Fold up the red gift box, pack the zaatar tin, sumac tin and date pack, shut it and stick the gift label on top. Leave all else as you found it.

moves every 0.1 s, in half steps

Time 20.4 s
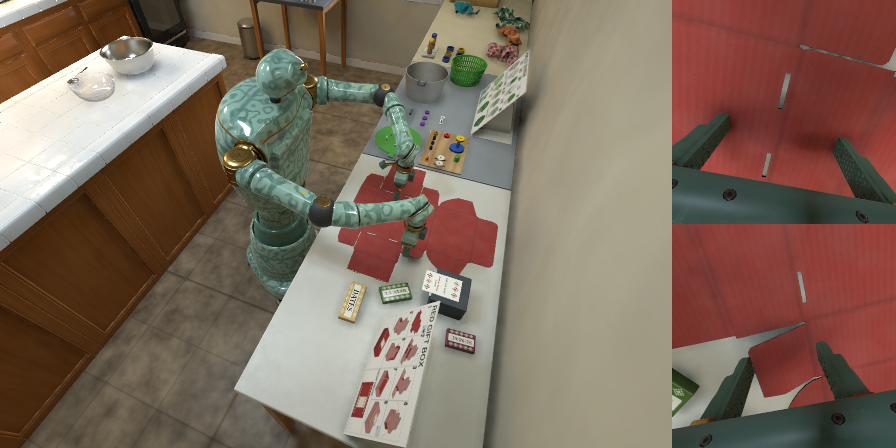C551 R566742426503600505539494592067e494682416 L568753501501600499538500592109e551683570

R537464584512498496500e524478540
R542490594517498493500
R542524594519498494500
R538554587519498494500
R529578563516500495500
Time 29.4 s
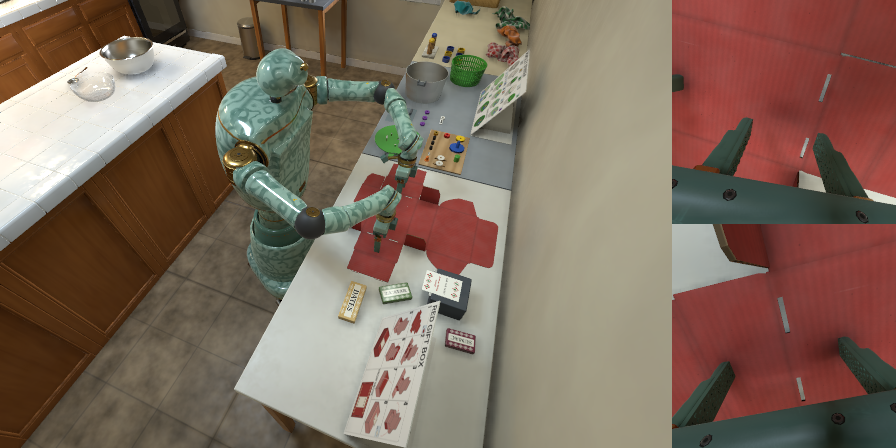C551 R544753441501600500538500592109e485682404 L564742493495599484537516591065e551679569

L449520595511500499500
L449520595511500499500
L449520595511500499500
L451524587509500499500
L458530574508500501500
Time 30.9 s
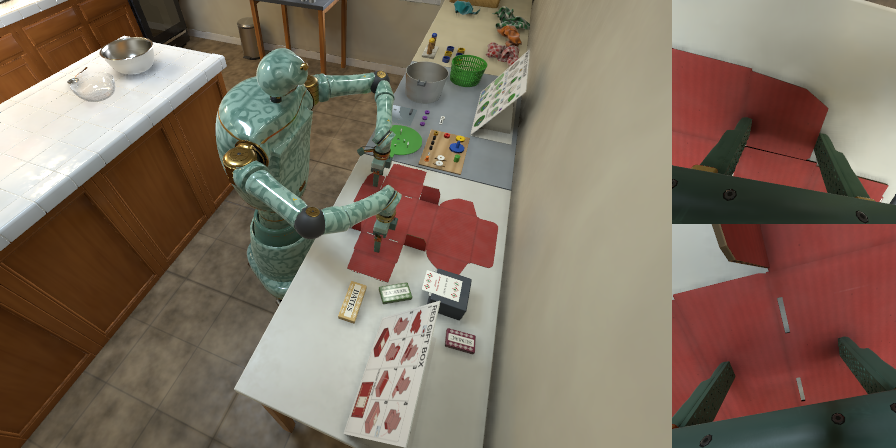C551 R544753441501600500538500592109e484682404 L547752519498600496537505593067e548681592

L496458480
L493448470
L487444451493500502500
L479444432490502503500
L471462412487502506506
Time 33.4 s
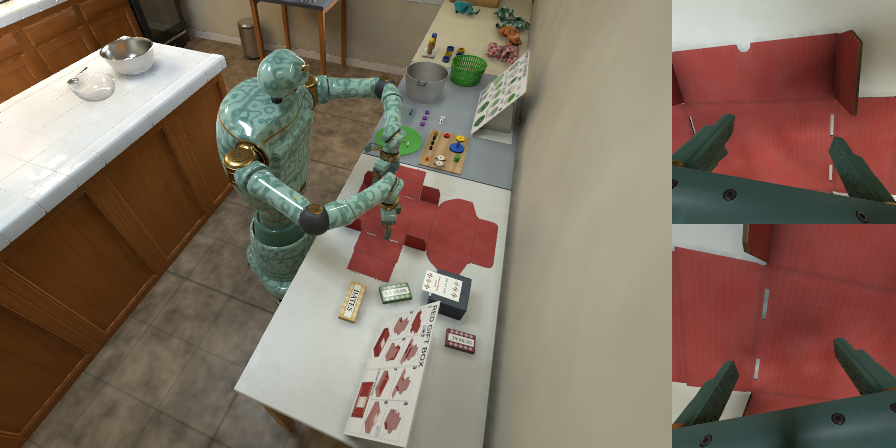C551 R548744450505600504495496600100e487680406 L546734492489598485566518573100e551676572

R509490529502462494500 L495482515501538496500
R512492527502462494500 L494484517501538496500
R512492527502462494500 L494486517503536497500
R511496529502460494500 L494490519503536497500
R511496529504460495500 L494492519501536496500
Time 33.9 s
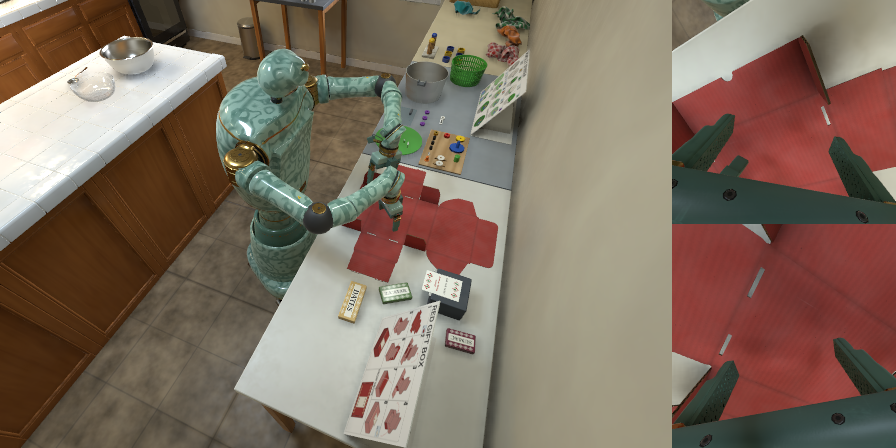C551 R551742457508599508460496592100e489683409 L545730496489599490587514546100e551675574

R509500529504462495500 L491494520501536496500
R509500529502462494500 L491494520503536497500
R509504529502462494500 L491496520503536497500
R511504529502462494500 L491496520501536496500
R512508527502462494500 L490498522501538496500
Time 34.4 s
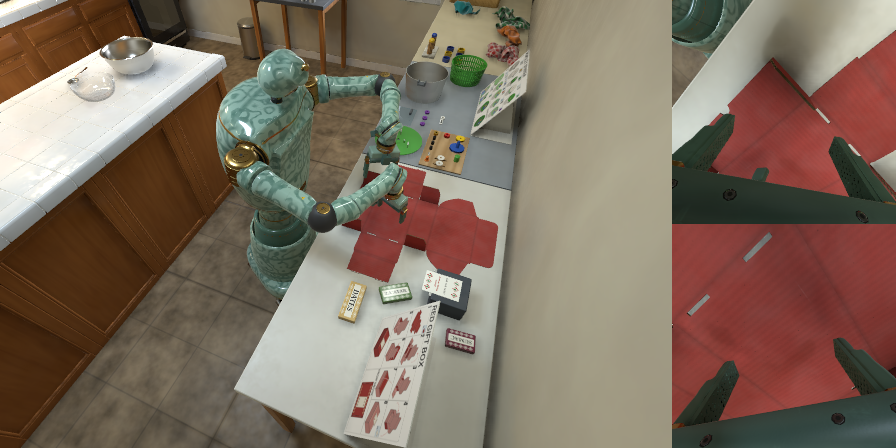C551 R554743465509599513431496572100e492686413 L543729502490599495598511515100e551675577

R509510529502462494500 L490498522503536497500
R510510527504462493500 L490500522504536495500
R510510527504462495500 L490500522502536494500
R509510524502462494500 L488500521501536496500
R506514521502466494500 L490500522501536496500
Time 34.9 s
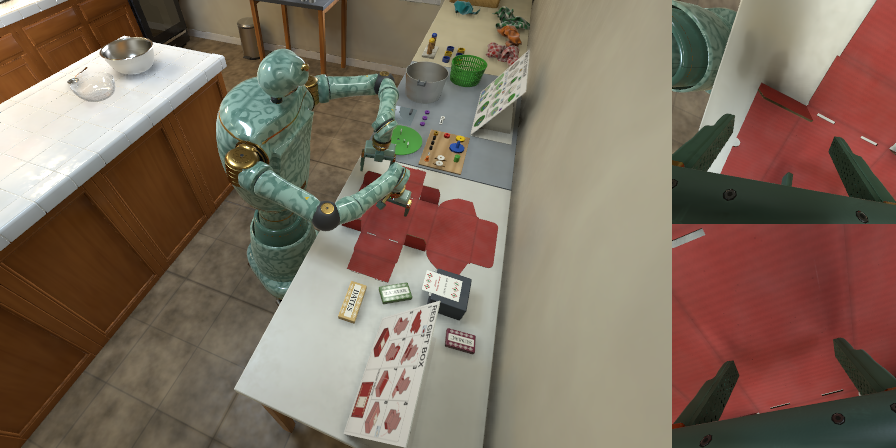C551 R557746472508598519410499543100e494691419 L540729507493600500598507482100e551676580

R504528514501480496500 L491502520503538497500
R503544510 L492512516503534497500
R502546507 L494546513503522499500
R501536504 L494576511e495564509
R497526501500500500500 L497580508e494566506
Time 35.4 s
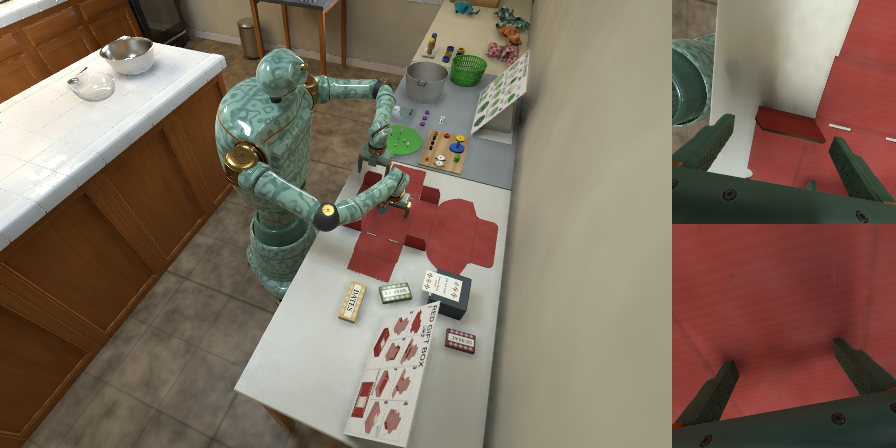C551 R558752473508598520408500538100e494696422 L538739511495600502592506462100e550683582

L501564503
L503534499
L501510498
hold
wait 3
L504500499
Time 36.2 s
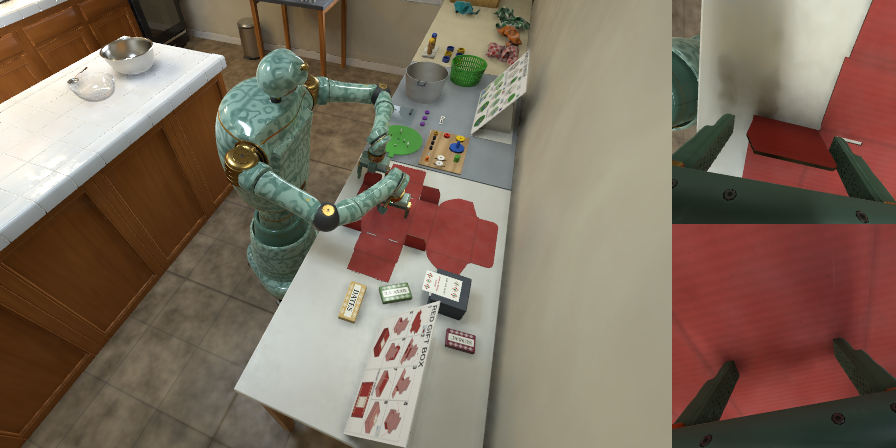C551 R558752473508598520408500538100e494696421 L539746511495600502592505462100e549690582

hold
hold
hold
L512498496
L522496491
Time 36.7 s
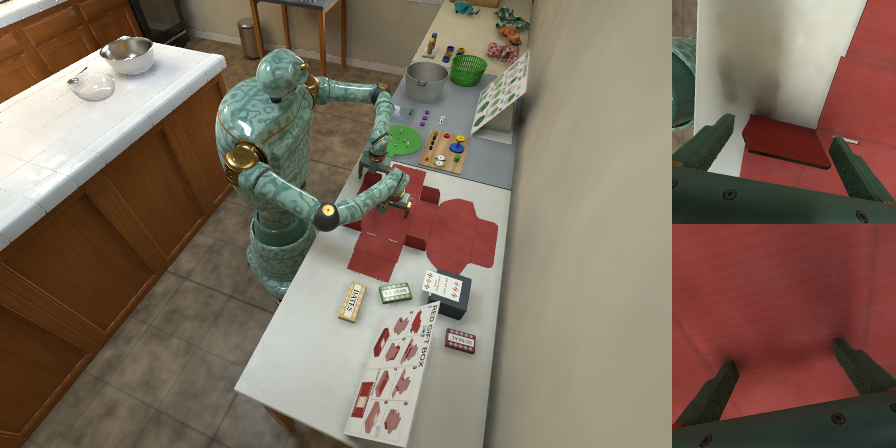C551 R558752473508598519408500538100e494696421 L540745510495600502592505462100e549690582

L525490489
L520484490
L522476493499500497500
L525470489498500495500
L534464486496498492500
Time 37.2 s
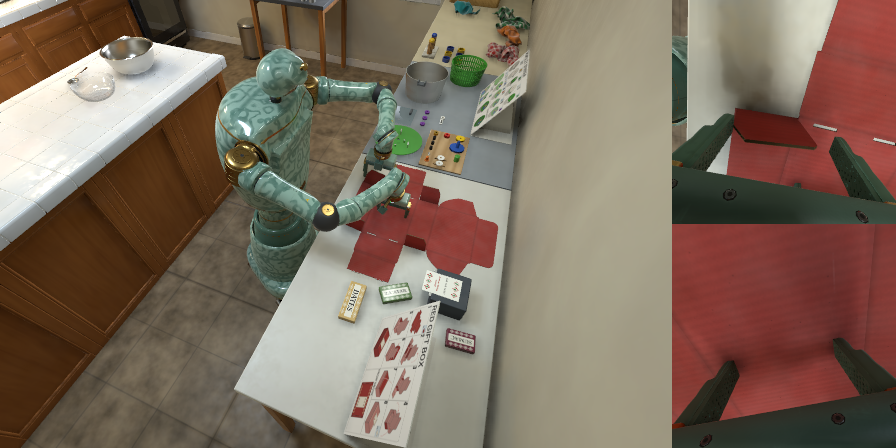C551 R558752473508598519408500538100e494696422 L545740508496600501593504462101e550686580

L543464485495498490500
L553466482496500488500
L560474478496500488500
L565484476498500489500
L565494478
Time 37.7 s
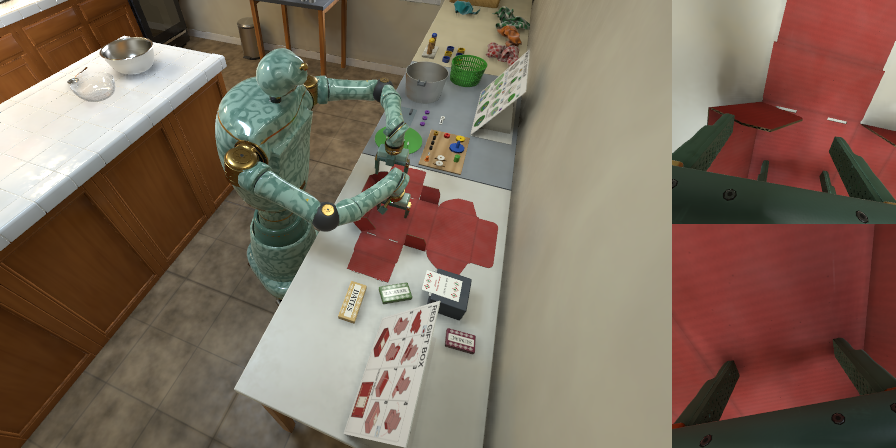C551 R558752473508598520408500538100e494696422 L557731503503600499593497462100e551681576

L560506478
L555514481
L541522486499500502500
R497522501 L529526491501500504500
R497500501 L516530495501500504500
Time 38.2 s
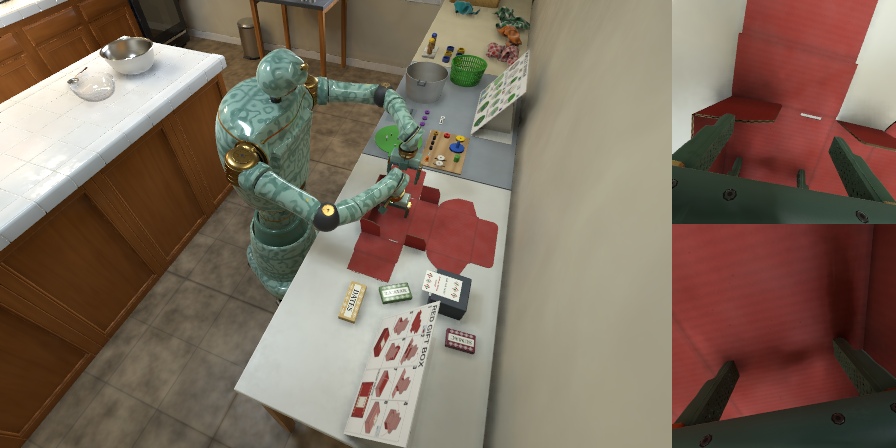C551 R558752473508598519408500538100e494696421 L568733499499600500593501462099e551683570

R497472501 L506532500
R499432502 L497530501
R497404503
R492400506
R483412511 L497528503
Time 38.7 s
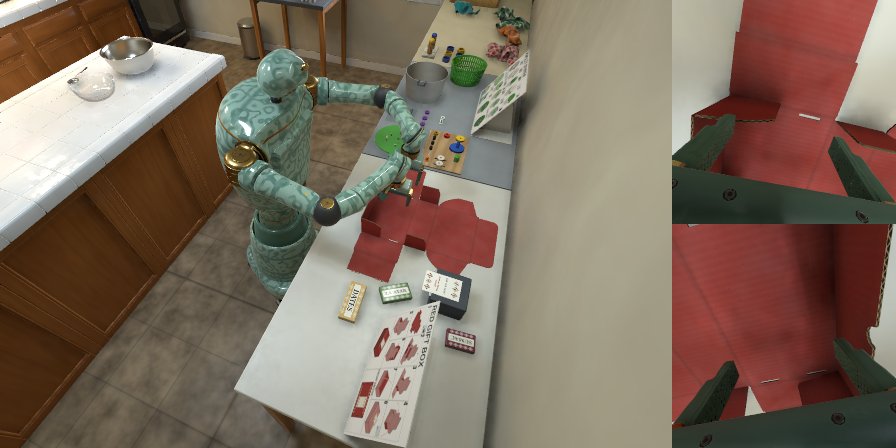C551 R556733474508598520408500538100e495687419 L568734499497600501593503462099e551683568

R461454523
R442502533
R458552524
R486584510
R504588499
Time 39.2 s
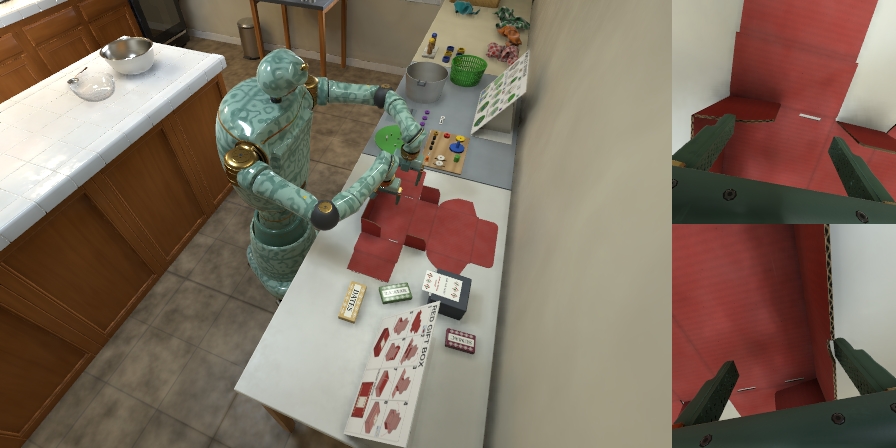C551 R548741479508598519408500538100e494688417 L568734499497600501593503462099e551683568

R512576496
R512556496
R507542498
R504534499
R503530499
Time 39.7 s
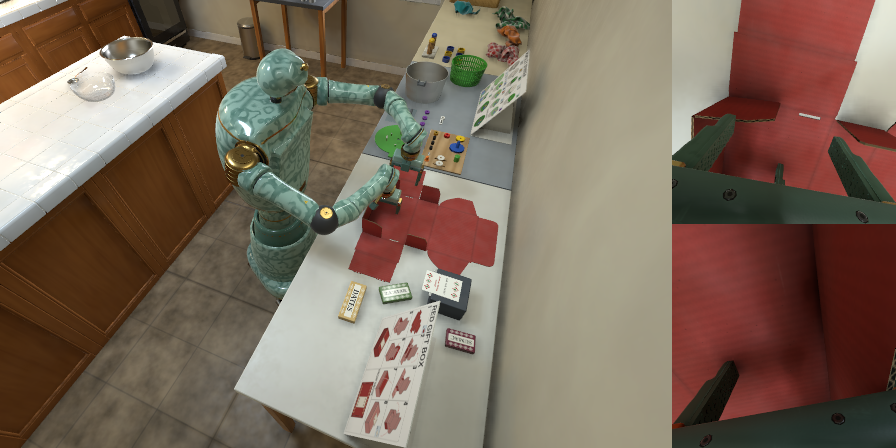C551 R550752478508598520408500538100e493697419 L568734499498600501592502462098e551683568

R500524500
hold
R502524501
hold
hold
L505498498
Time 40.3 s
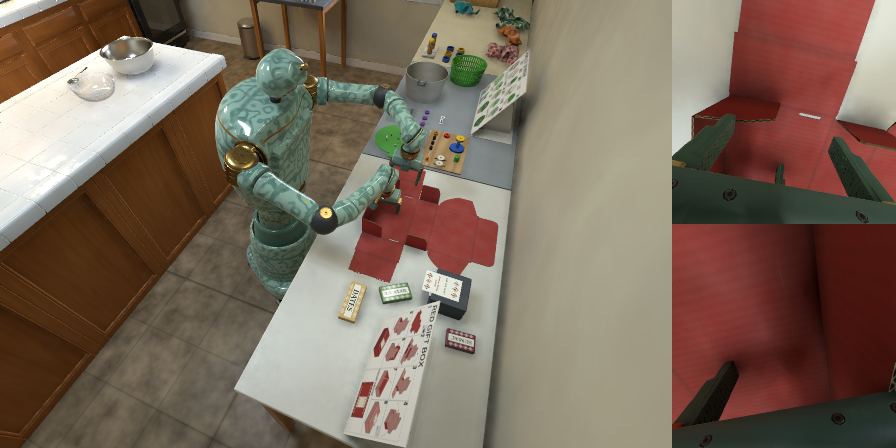C551 R550753478508598519407501538101e493697419 L568734499498600501592502462098e551683568

L520472492
L556466479497498490500
L590480465
L607496458498500493500
L605506460496500492500
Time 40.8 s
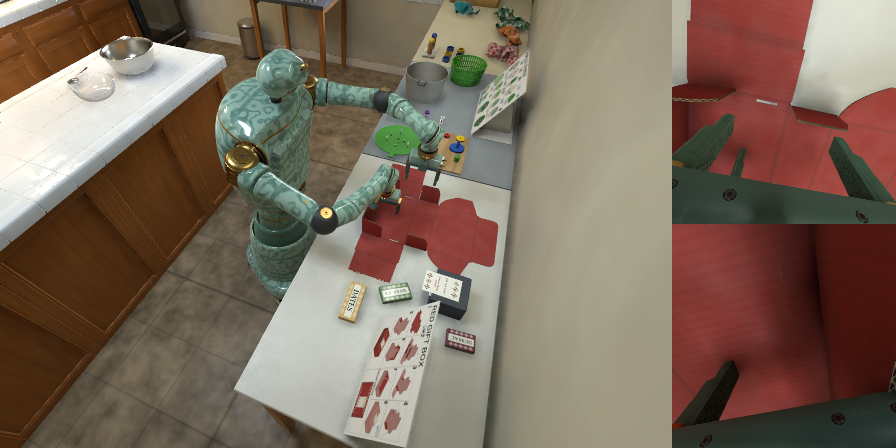C551 R550753478508598519407501538100e493697419 L586728491502600499593498463100e550681557

L580536470
L555566481
R502524501 L529580489499500496500
L510576495
L495552502
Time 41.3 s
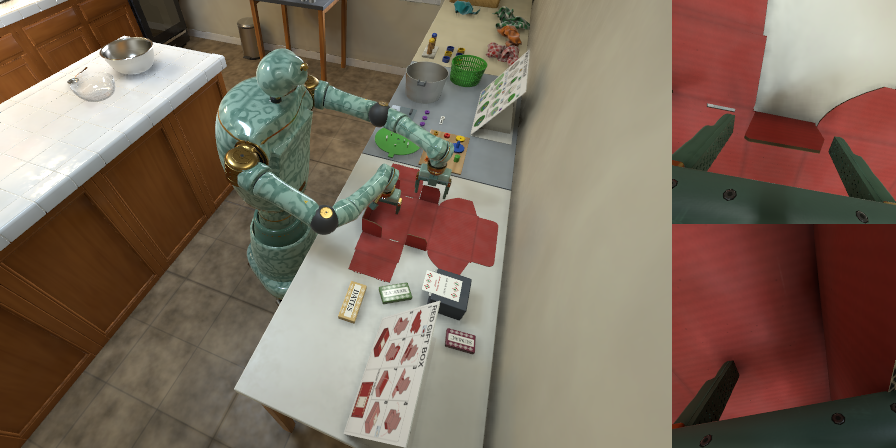C551 R550753478508598519407501538100e493697419 L595744488505600498593495463100e546687543

L485522507
L482498509
L482488509
L481480506501500503500
L478474509502500507500
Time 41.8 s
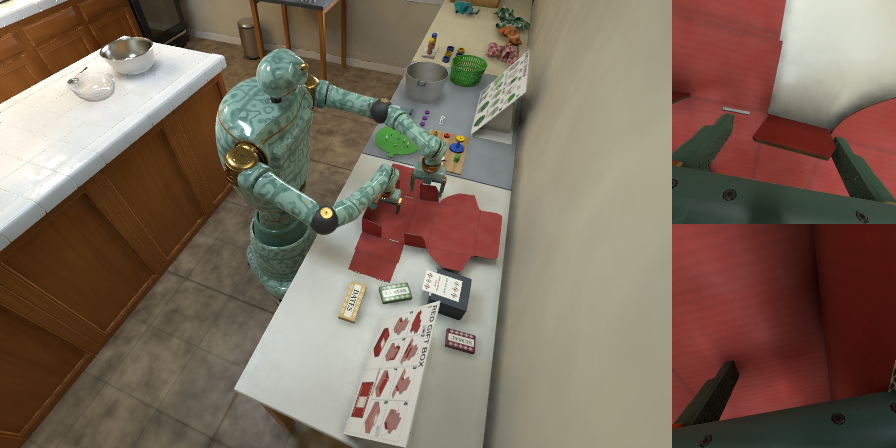C551 R550753478508598519407500538100e493697419 L591741490506600498593494463101e548688551

L471470511503500510500
L463468515504500512500
L452472517506500515500
L446476522505500516500
L442486522
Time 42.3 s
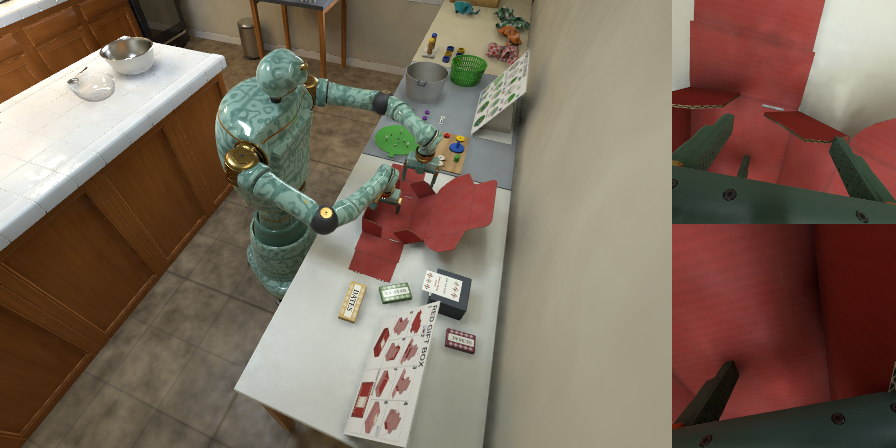C551 R550753478508598519407500538100e493697419 L580732494499600500593501463101e550684558

L441498524503502510500
L444508521
L451514519
L464520513501500503500
L478524509499500497500
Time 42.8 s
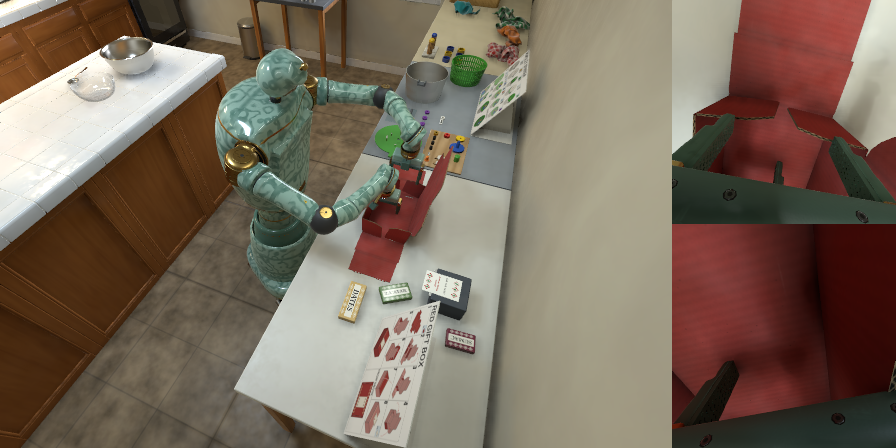C551 R550753478508598519407501538100e493697419 L568732499500600500593500462100e551684568

L488528504499500497500
L497532501
L500532500
L500532500
L500532500
hold
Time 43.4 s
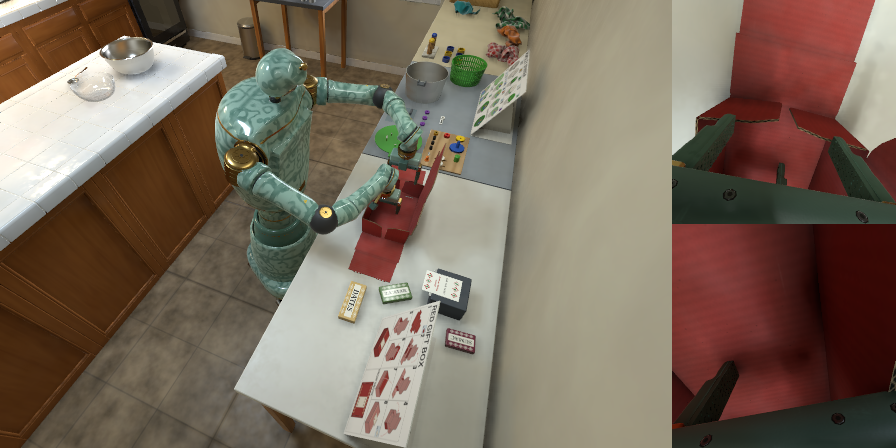C551 R550753478508598519407501538101e493697419 L567733499501600500593499462099e551684570

R502518501 L500532500501500503489
R500494500501506503500
R498462499499510504500
R498424495497514503500
R496404486496516505500
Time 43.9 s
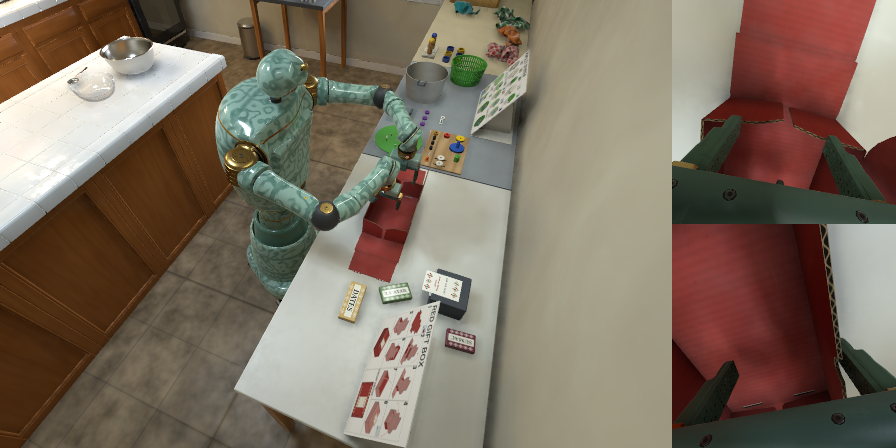C551 R549742478507598517410499545100e494691418 L567734499501600500593499462087e551684570

R493402470496516505500
R491408457496518505510
R489434446496524505500
R488462441498530506500
R488484437500534506500
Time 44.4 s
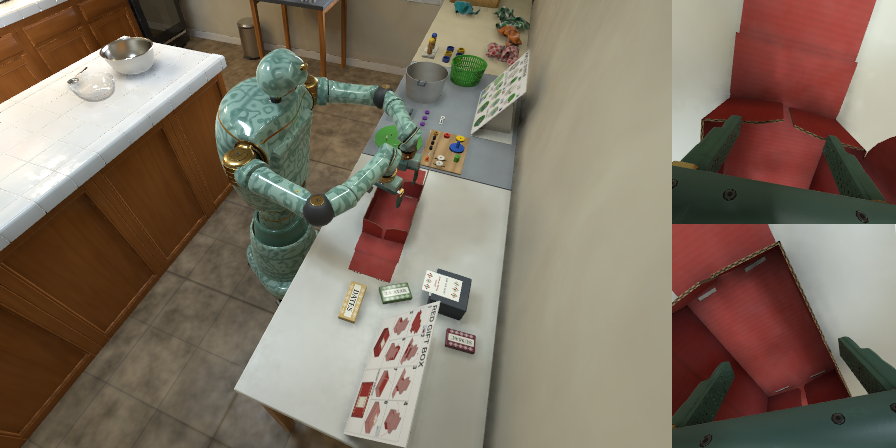C551 R546725467507599513420497560110e490676411 L567734499501600500593499462087e551684570

R489494433500536506500
R487500432500538506500
R487500432500538506500
R487500432498536506500
R488500435498536506500
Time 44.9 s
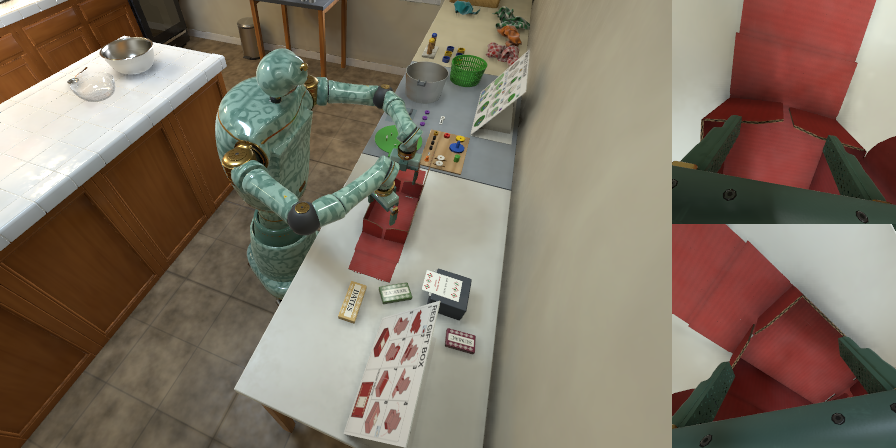C551 R541724448506599510448494585110e481673401 L567734499501600500593499462087e551684570

R488500435500536506500
R487502432500536506500
R487506432499536504500
R488510437499538504500
R489520439500538506500
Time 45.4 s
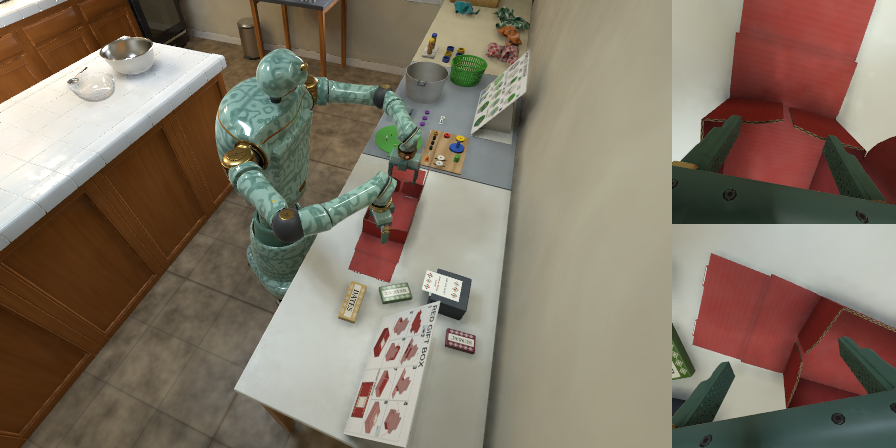C551 R537725431505599509480493598110e472671393 L567734499501600500593499462087e551684570

R489526439500536506500
R486532440498536506500
R488534443499536504500
R490536448501536504500
R491542453501536504500
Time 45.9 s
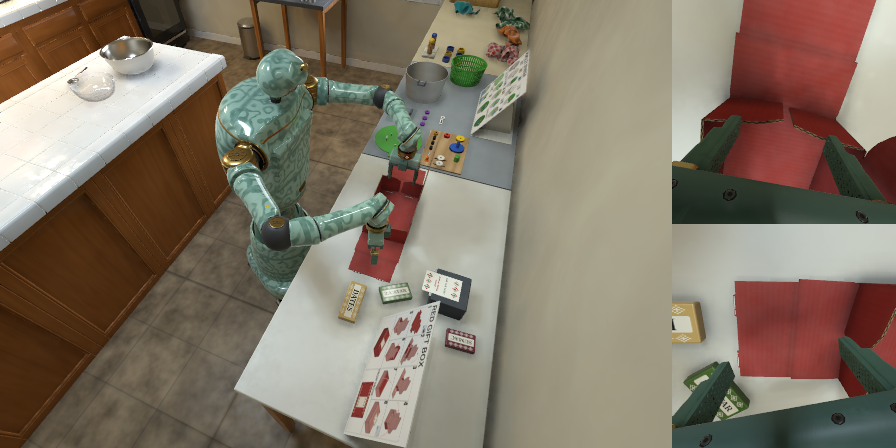C551 R534733416503600507513492599110e465674389 L567734499501600500593499462087e551684570

R493554464499536504500
R496566475497536503500
R499570491497528503500
R502564501499518502500
R506554506499508502500
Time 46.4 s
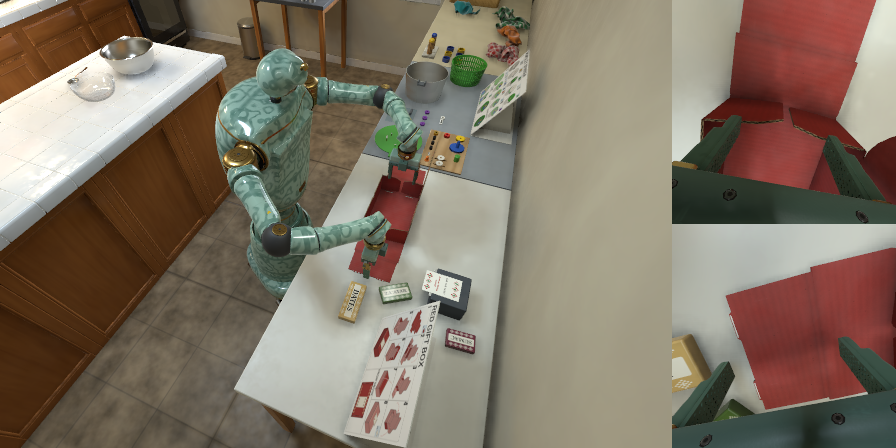C551 R532749412502600505537494593110e464680388 L567734499502600500593499462087e551684570

R507542511
R511522518
R512508521
R509504516
R507504511503500499500
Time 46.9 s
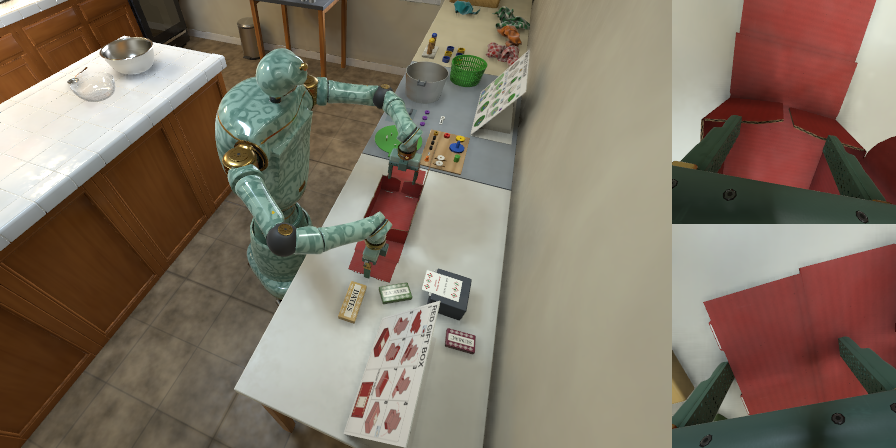C551 R534753415502600504538496592110e467682390 L567734499501600500593499462087e551684570

hold
hold
R508494509
R509484510
R513474513
R513468517
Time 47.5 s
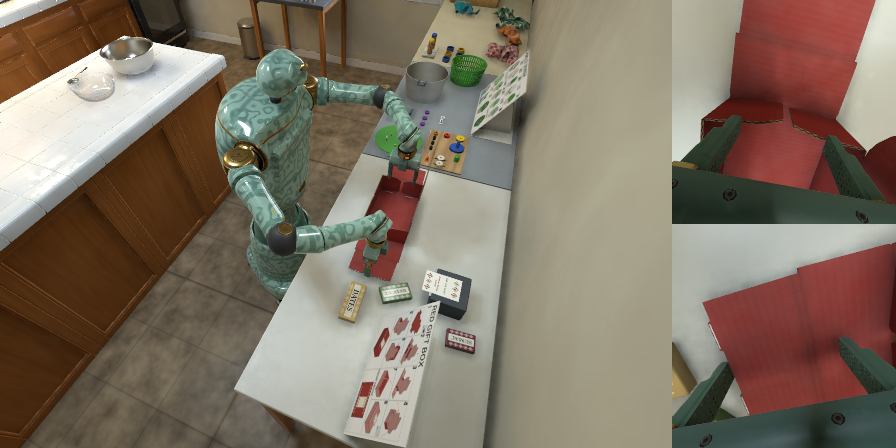C551 R534750415502600503538496592110e467681390 L567734499502600500593499462087e551684570

R515458524
R517450536
R524450553
R529454569
R536470586
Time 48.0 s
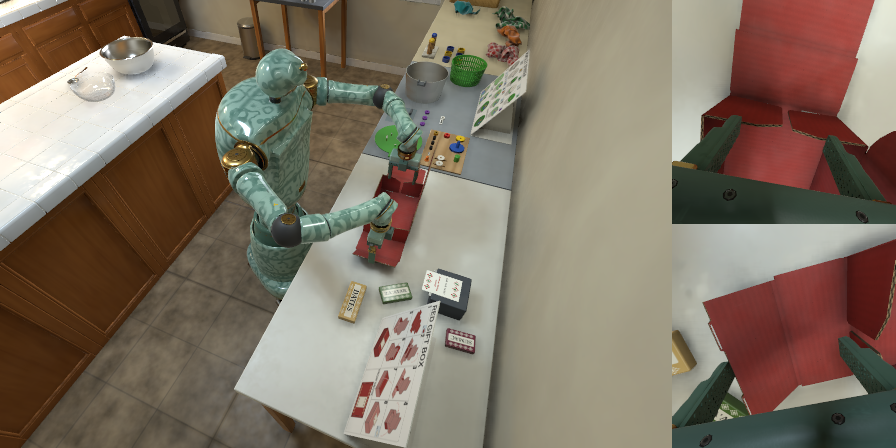C551 R538738424502600503538497592110e472674393 L567734499502600500593499462086e551684570

R539490591
R537512591
R534530581
R526540562
R518536540
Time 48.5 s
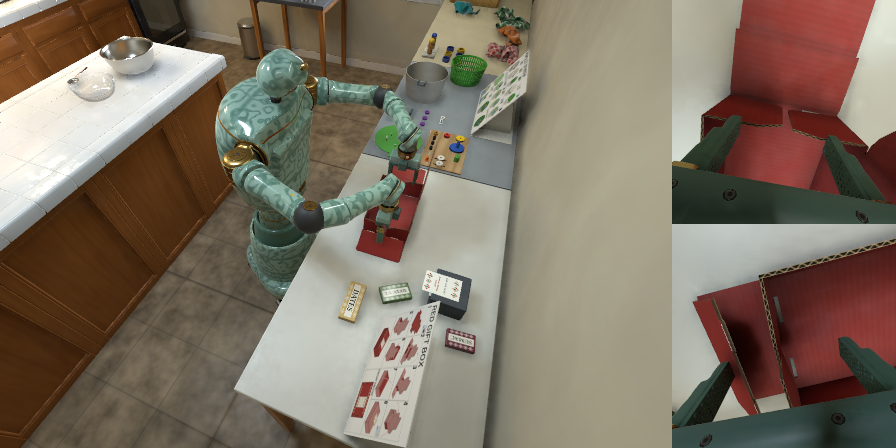C551 R546741444502600504538496592110e485676404 L567734499501600500593499462087e551684570

R505500510500500500500
R496460482496500501460
R488432460493500502460
R483428446492500504460
R476444426492500506471
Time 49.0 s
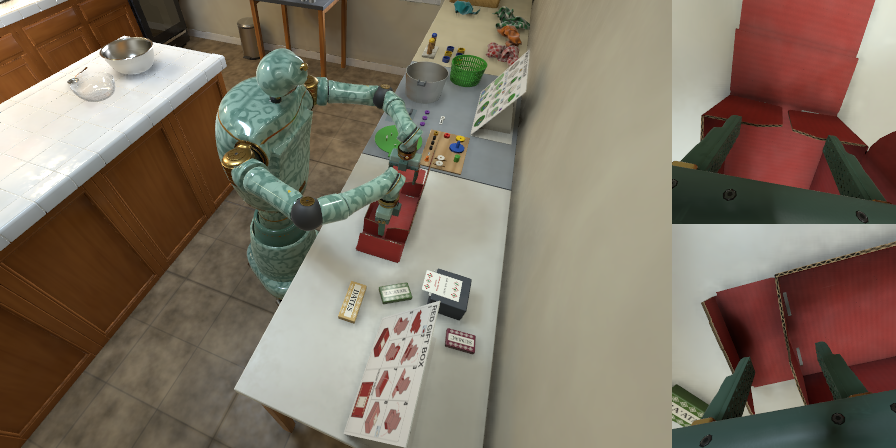C551 R544732439501600500538500593065e483669402 L567734499501600500593499462087e551684570

R469466411490500505500
R463480403490498505500
R464486401490498505500
R466498402490500505500
R466516406492500506500
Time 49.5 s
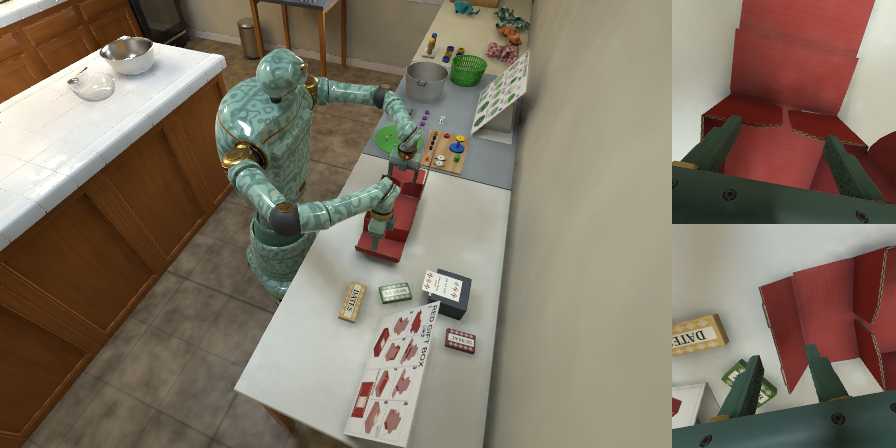C551 R535726415498600492537509592045e470666392 L567734499501600500593499462087e551684570

R473546425497500503500
R483572450504500499500
R496584482512500496500
R506582508517500493500
R512574525518500491500
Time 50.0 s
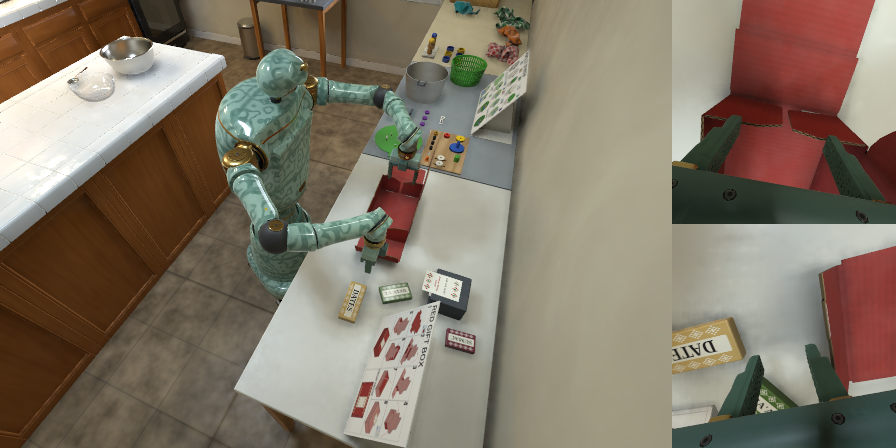C551 R530743405499600498537502593045e463677388 L567734499501600500593499462087e551684570

R514564532517500493500e503534503
R514544532512500496500e509520505
R514526528
R512514525503500499500
R511506523
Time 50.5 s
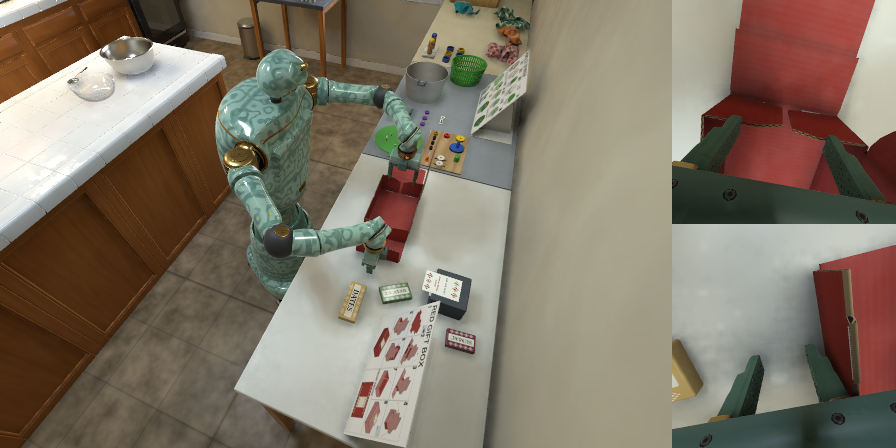C551 R533753413503600506537493593045e465682389 L567734499501600500593499462087e551684570

R510502514
R506500506
hold
hold
R505490504
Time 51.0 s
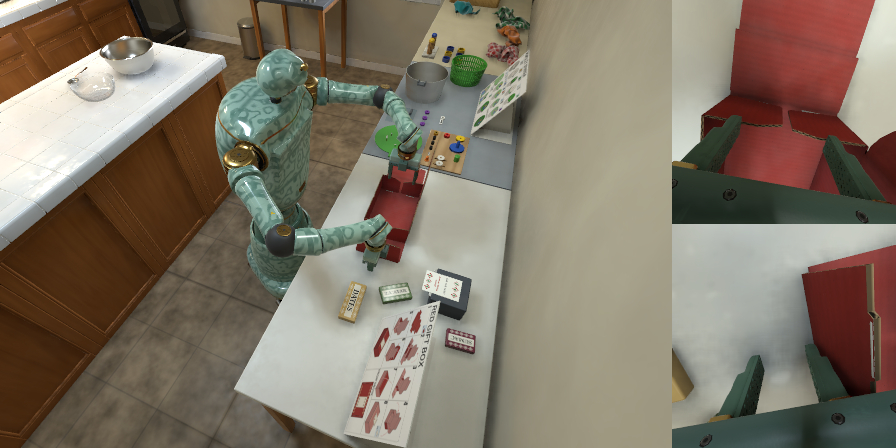C551 R534753414503600507537493593045e466682389 L567734499501600500593499462087e551684570

R506476506
R508462513505500498500
R513452523510500495500
R519444538517500493500
R524446553522500493500
